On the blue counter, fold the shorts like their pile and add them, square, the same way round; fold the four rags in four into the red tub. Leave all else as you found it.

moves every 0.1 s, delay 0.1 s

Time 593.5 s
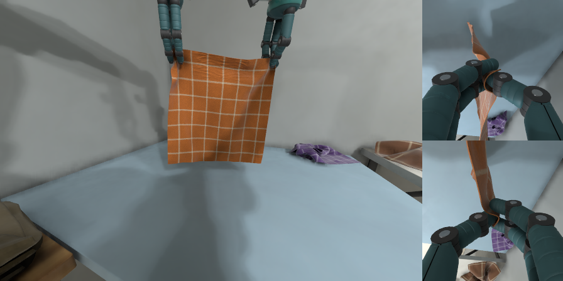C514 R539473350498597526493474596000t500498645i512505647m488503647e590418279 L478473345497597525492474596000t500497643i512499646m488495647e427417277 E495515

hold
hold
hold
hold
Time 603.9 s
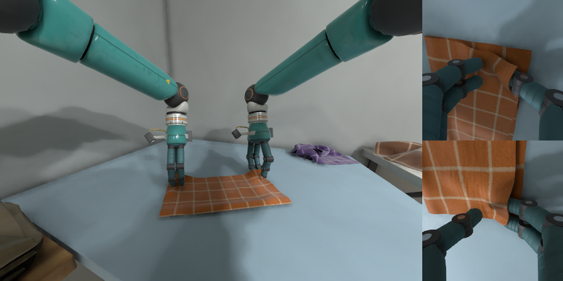C514 R537550349502596471485529594023t500479645i512519647m488519647e567466304 L476551338502595470487530595022t500520645i512481646m488481646e439469296 E495515

R500499509506500500500 L498499509506500500500
R500499510507500501500 L498499510507500500500
R500500510506500501500 L498500510507500500500
R499500510506500501500 L498500510508500501500
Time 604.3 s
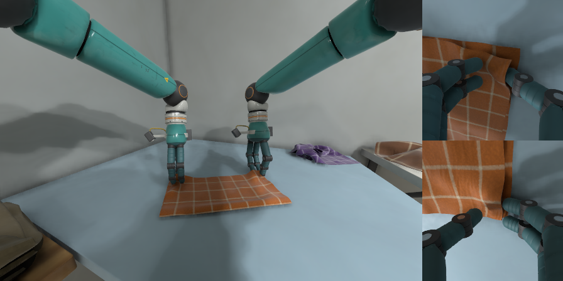C514 R538550352502597478485522596023t500479645i512519647m488519647e568464304 L476551341502597477487523596022t500520645i512481646m488481646e438467296 E495515

R499500510507501501500 L498499511508499501500
R500500510507501501500 L498499510507499501500
R501500509506500500500 L498500509506500500500
R500500506504500500500 L499500506504500500500
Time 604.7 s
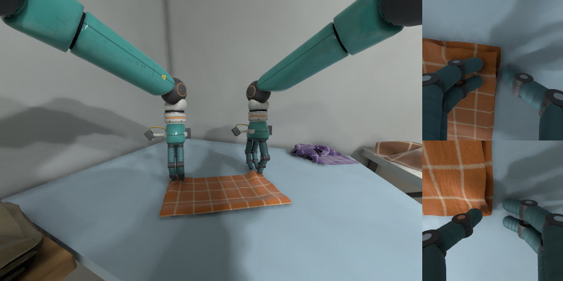C514 R537550357501599487486513598023t500479645i512519647m488519647e570463304 L475551346501599488486512598022t500520645i512481646m488481646e436465295 E495515

hold
hold
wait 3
L500501499
hold
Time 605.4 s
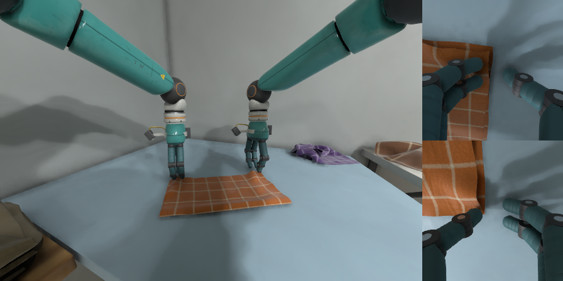C514 R537550359501600491486509599023t500479645i512519647m488519647e570462304 L475551348501600492486508599022t500520645i512481646m488481646e435464295 E495515

hold
hold
R500495500501500500500 L500491502502502500500t500509500i500491500m500491500
R500490500502499500500 L500481503504505501500t500511500i500489500m500489500
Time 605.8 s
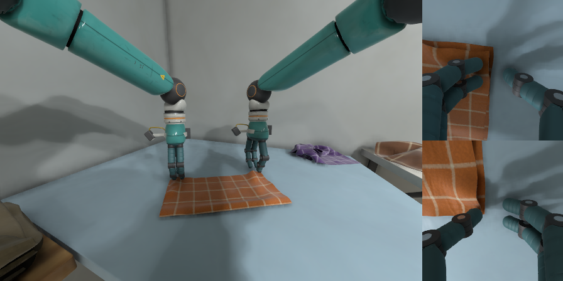C514 R537550359501600491486509599023t500479645i512519647m488519647e570462304 L475551347501600492487508599023t500521645i512481646m488481646e435464295 E495515

R500484501504499500500 L501471503505507501500
R500481502505500501500 L502469502506510500500
R500479502505500501500e507479496 L507474500504513500500
R502479501504500500500 L510482496501515500500
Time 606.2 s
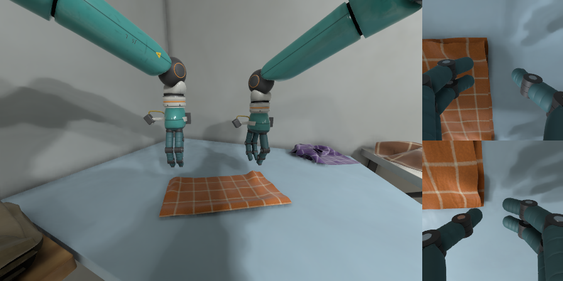C514 R537542359500600497485503599023t500479645i512519647m488519647e573457302 L475539349500600500500500600044t500531646i512470646m488471646e432455294 E495515

R507481498 L512487494500516500500e505490499
R511483496 L512487494500516500500
R513484494 L513487494500516500500
R513485493500501500500 L512488494500516500500
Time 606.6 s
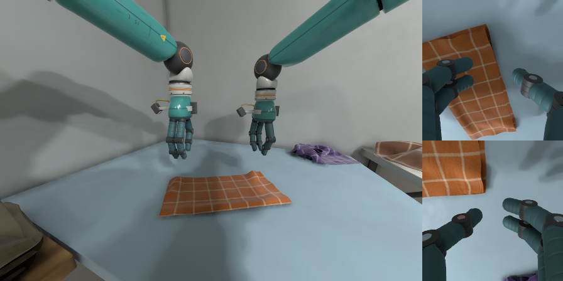C514 R541534358500600500485500599023t500479645i512519647m488519647e577449300 L481532346500600500524500597044t500531646i512470646m488470646e433450293 E495515

R513484494 L512488494500516500500
R514484494500501500500 L512487493500516500500
R514484494 L512487493500516500500
R513484493 L512487494500515500500
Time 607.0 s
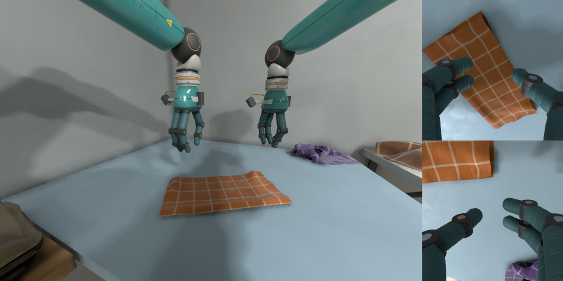C514 R547527355500600501487499599023t500479645i512519647m488519647e584444297 L486527343500600500547500588044t500531646i512470646m488470646e435448293 E495515

R512484493499501500500 L512488494500515500500
R513484494 L512489494500516500500
R513485494500501500500e509489491 L513494494500516500500
R513485493 L513498493500516500500
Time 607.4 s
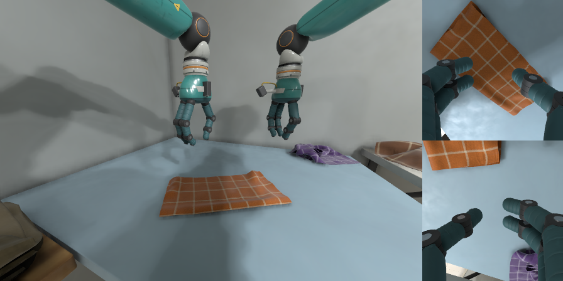C514 R552520352500600500488500599023t500479645i512519647m488519647e590440293 L491522341500600500567500574044t500531646i512470646m488470646e437446292 E495515

R514487490500501500500 L513500493500516500500
R514488488 L514499494500516500500
R514491487499501500500 L514501493500516500500
R514491487 L514501493500516500500
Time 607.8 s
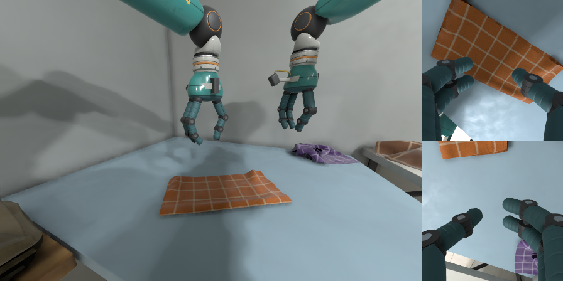C514 R558513348500600501489499599023t500479645i512519647m488519647e596435288 L497521338500600500583500555044t500531646i512470646m488470646e440446293 E495515

R513490487500501500500 L514500493500516500500e509498499
R513490486 L513500493500515500500
R514490486500501500500 L514499493500515500500
R513491487 L513501493500515500500
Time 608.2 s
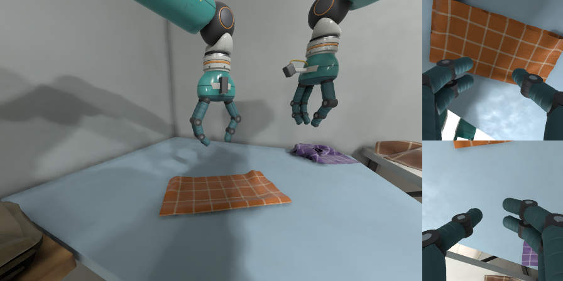C514 R565509341500600501490499600023t500479645i512519647m488519647e605432280 L504521334500600500595500531044t500531646i512470646m488470646e445446293 E495515

R510492490499501500500 L510500495500513500500
R507494493 L507500496500509500500
R504497496 L504500498500505500500
hold
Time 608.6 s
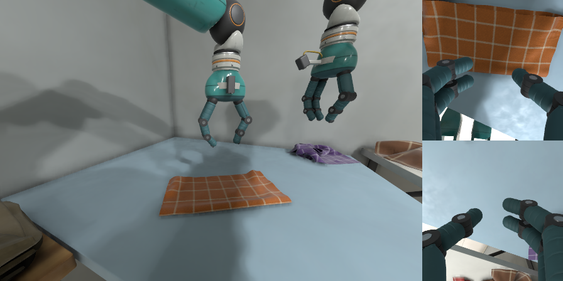C514 R568506337500600500491500600023t500479645i512519647m488519647e608432277 L507521332500600500599500517044t500531646i512470646m488470646e446447293 E495515

hold
hold
L500506500
L500512499
L500519499500500499500
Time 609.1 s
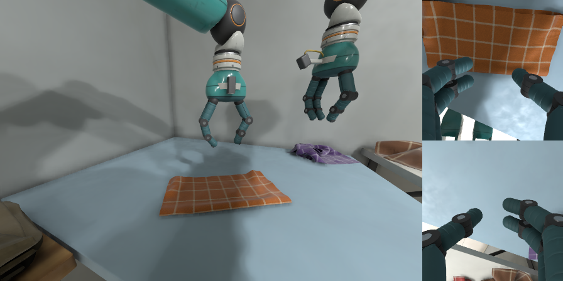C514 R569506337500600500491500600023t500479645i512519647m488519647e608432276 L508522332500600500599500516044t500531646i512470646m488470646e447447293 E495515

L500524499500501499500
L500526498
L500526498
L500526498
